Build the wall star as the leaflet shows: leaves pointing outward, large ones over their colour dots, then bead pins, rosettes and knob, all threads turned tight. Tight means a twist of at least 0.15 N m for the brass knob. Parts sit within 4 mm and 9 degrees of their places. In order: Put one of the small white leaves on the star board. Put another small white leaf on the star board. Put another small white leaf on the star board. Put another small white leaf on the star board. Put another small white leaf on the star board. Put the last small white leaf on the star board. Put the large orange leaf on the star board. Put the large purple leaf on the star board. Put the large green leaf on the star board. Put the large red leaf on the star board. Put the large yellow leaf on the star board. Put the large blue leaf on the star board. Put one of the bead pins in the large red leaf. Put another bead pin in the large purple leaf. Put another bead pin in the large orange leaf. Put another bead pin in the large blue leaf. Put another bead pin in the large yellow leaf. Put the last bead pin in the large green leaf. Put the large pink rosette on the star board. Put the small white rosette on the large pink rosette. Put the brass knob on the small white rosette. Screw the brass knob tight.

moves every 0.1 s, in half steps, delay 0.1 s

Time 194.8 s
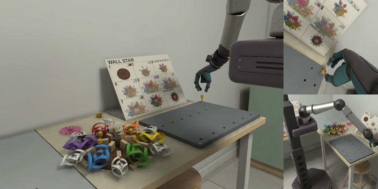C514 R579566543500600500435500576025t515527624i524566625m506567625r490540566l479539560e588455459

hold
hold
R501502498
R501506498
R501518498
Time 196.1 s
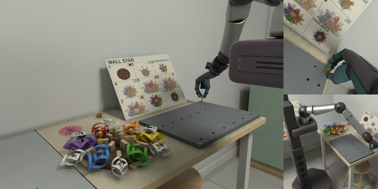C514 R578574542500600500435500576011t515534625i524559626m506559625r490540566l479539560e589462460

Rt501508498i499497499m500498499r500500498l500501498
Rt502514495i499496498m500496498r500500497l500500497
R499496498t501514495i499494497m500495498l501500497
R499490498i499492497m500493497r500500497l501500497
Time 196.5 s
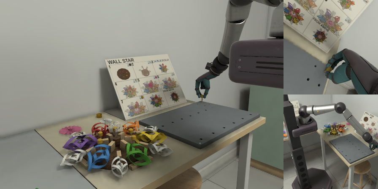C514 R578574542500600500435500576008t515536624i524559625m506559625r490540564l479539558e589462460

R499476498t501512496r500500497
R499444496500498500500l500500498
R496414495i498493498r500500497l500500498e492434486
R488398481499490498500e491414478
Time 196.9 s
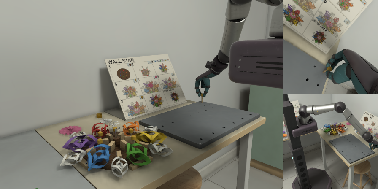C514 R578571542500600500435500576007t515536624i525558625m506559625r490540561l479539555e589459460

R474398462500480500500r500501497l500501498e492408473
R452422429500462500500e491414471
R431450402500446500500e491424471
R415474377500434500500r499501498l500501499e490438474
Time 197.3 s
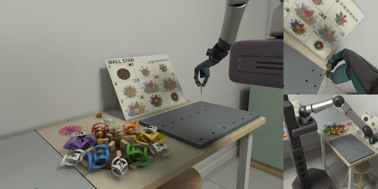C514 R575557538500600500429500570008t515536624i524558625m506559625r491541558l479540553e588446456

R406488367500428500500e487448477
R402496360498424501500e481456479
R399498359498422501500e473464481
R399500357498422501500r500502499l500501499e466470483
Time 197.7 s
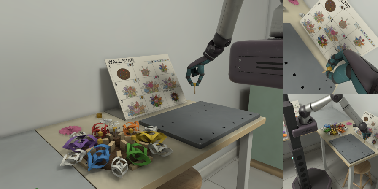C514 R560554517500600501407500536008t515536624i524558625m506559625r490542556l478541552e585435452

R399498357498422501500e459472481
R399498357498422501500e453476483
R401498358500422500500e449478482
R401500356500420500500e442482482
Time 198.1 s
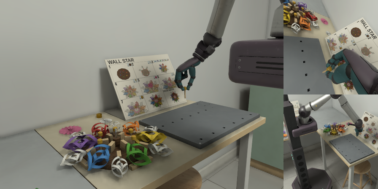C514 R546554498500600500400500501008t515536624i524558625m506559625r490543556l478542551e580431449

R401500358500422500500e435484480
R401500358498422501500e430488477
R401498358498422501500e425492474
R402498360498422501500e421494472
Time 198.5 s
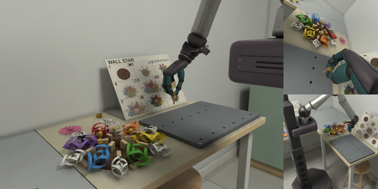C514 R529554474500600501410500456008t515536624i524558625m506559625r490543556l478542551e568428445

R401498358498422501500e415496467
R404500360500424500500e404498460
R403500358500424500500e390500445
R404498360500422500500e374502429
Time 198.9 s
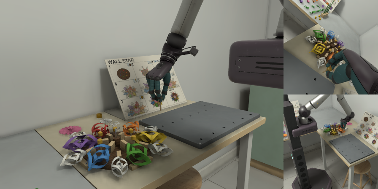C514 R513554453500600500436500423008t515536624i524558625m506559625r490543556l478542551e554427439

R402498360500422500500e371508418
R402498360500422500500e369512405
R404500360499424498500e375518396
R404502362499426498500e381524387
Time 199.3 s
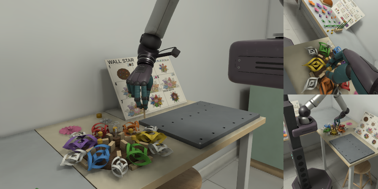C514 R500554434500600500468500405008t515536624i524558625m506559625r490543556l478542551e540428430

R408506369500428500500e388534383
R425526389500440500500e406546403
R443548415500454500500e418560422
R467572447498472501500e435572449
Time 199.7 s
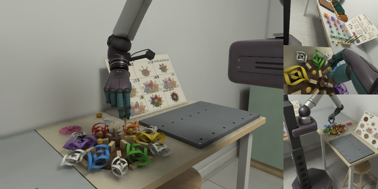C514 R485555414500600500506500400008t515536624i524558625m506559625r490543556l478542551e522432413

R484582474e450574473
R495570489e469560493
R501550498501498502500
R502526499t502512497i498492497
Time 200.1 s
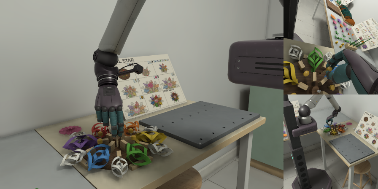C514 R481566407501600499518499402008t515536624i524558625m506559625r490543556l478542551e513442407

hold
hold
hold
hold
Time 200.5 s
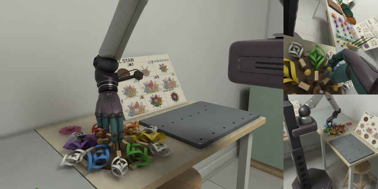C514 R480570407500600500518500402008t516535624i524558625m506558624r490543556l478542551e512445407

hold
hold
R505498503
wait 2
R504498501
hold
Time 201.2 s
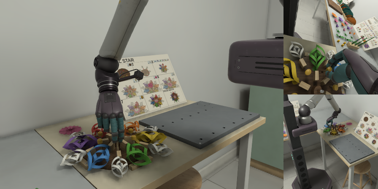C514 R481570407500600500518500402008t516535624i524558625m506558624r490543556l478542551e512445407

hold
R504500501
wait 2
R502502501
R502506501
R502510501
R502510501
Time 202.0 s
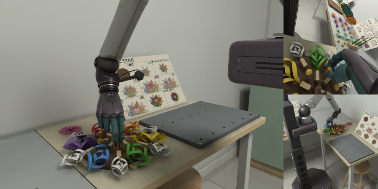C514 R481570408500600500518500402008t516535624i524558625m506558624r490543556l478542551e512445407

R502508499
R502506499
hold
hold
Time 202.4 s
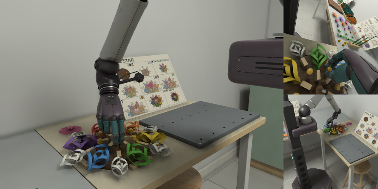C514 R481572408500600500518500402008t516535624i524558625m506558624r490543556l478542551e512447408

hold
Rt501513495m499495498
hold
hold
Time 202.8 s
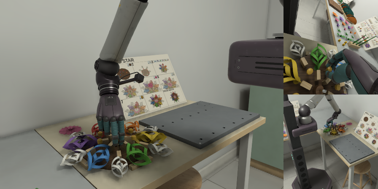C514 R481572408500600500518500402007t515536624i524558625m506558624r490543556l478542551e512447408

hold
R502502501
R502506501
R502510501
R502510499
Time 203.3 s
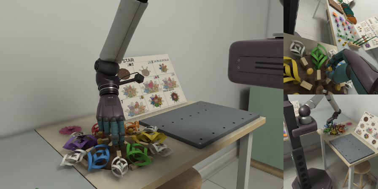C514 R481573408500600500518500402007t515536624i524558625m505558624r490543556l478542551e512447408

Rt501509497i499494498m500496499
Rt500503499i500498499m500499499
Rt500499500i500501500m500501500
Rt500497500i500503500m500503500
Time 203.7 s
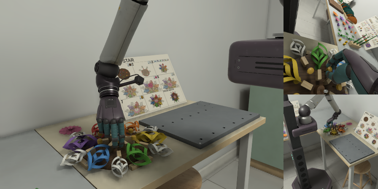C514 R481574408500600500518500402009t515535624i524559625m505559625r490543556l478542551e511448408

R504496499t500495500i500505500m500505500
R504488499t500493500i500507500m500508500r500498504l500498503
R504476499t500495500m501505500r500499503l500499503
R502454501i500503500r500498507l501498506
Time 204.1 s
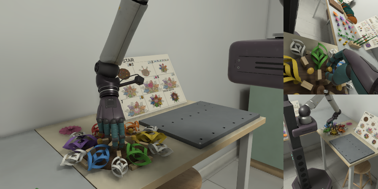C514 R481574408500600500518500402019t515530624i524564625m505564625r490543556l478542551e511448408

R502434501r500499504l501499502
R502434501l501498503
R504446499r500500502l501499503
R502468499
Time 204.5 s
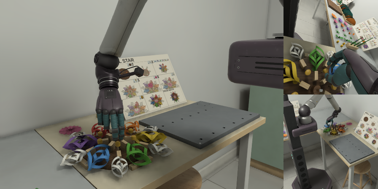C514 R481566408500600500518500402024t515528624i524567625m506566625r490541562l479539556e513442406

Rr500500502
Rr500500502l500500501
hold
Rr500499501
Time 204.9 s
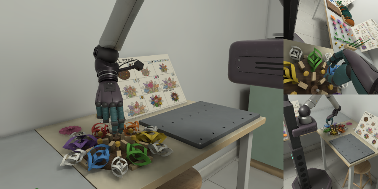C514 R481562408500600500518500402024t515527624i524567625m506566625r490540566l479539559e514439405

hold
B501500500
B509501500
B523503500
B536504500
B541505499
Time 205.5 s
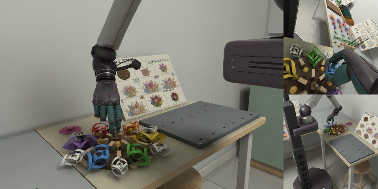C514 R477562411500600500518500402024t515527624i524567625m506566625r490540566l479539559e511439408

B536504499
B521503499
hold
hold
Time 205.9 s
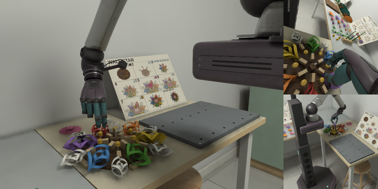C514 R467562421500600500518500402024t515527624i524567625m506566625r490540566l479539559e501438418

hold
hold
hold
hold
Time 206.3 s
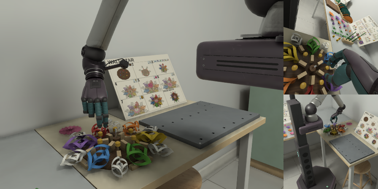C514 R468562420500600500518500402024t515527624i524567625m506566625r490540566l479539559e501439417

hold
Rm500500501
Rt500498501i499502501m500499500
Rt500489502i498513502m499491494
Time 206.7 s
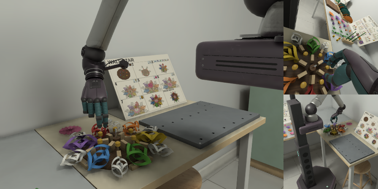C514 R468562420500600500518500402024t515527624i524567625m506566625r490540566l479539559e501439418

Rt500476502i497524502m499479475
Rt500468499i494530499m499479459
Rt500472497i493525497m501488460
Rt500482497i494515496m501498476
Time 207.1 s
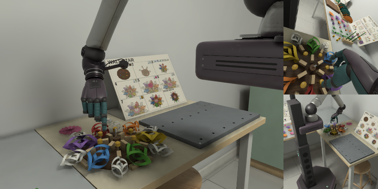C514 R468562420500600500518500402054t515500626i519595627m506543591r490540566l479539559e501439418

Ri497506498m501500490
Rm500500497
Rt500501500i500499500
R499498504500504500500t500513501i500488501
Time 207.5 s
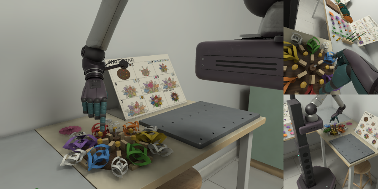C514 R468562420500600500518500402070t515488623i515604624m506543575r490540566l479539559e501439418

R495498510500512500500t500516500i500488501
R477500528500532500500t500515497i500487495
R457500551500560500500t500512490i500488487
R434502574500588500500t501512484i501488483
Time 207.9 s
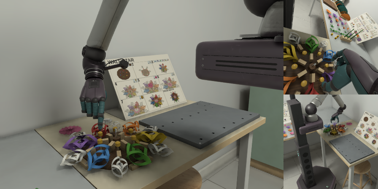C514 R466562422500600500509500400045t515505622i515587623m506543575r490540566l479539559e501439418

R417500592501608502500t501510486i501490487
R408500603501620502500t501512492i501490495e518516547
R404500606501626502500i501494500e516514539
R403500608501630502500t500503499i500497499m500500499e511512528
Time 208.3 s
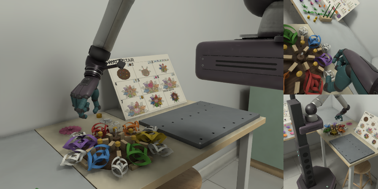C514 R453563436501600500455501411023t516520607i516573608m506543575r490540566l479539559e503442425

R403500608501630502500t500501499i500497499e502514514
R402500611501630502500e492518500
R403502608501628502500t500501500e482526489
R413514599501618502500
